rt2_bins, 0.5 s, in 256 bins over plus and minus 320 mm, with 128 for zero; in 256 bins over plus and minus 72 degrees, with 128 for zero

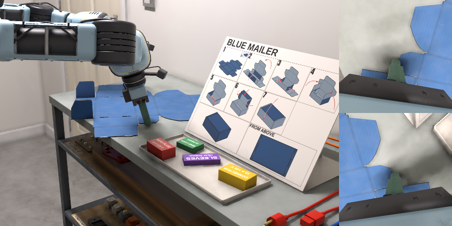R 533 -187 14, 23 -12 -97, -40 -92 2, 0. L 671 137 14, 24 -9 -97, -39 -92 -2, 0. Base. Camera -30 -1264 486, 48 81 -35, 86 -51 0

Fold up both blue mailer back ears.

0 128 128 136 128 128 128 255 128 128 136 128 128 128 254 128 128 128
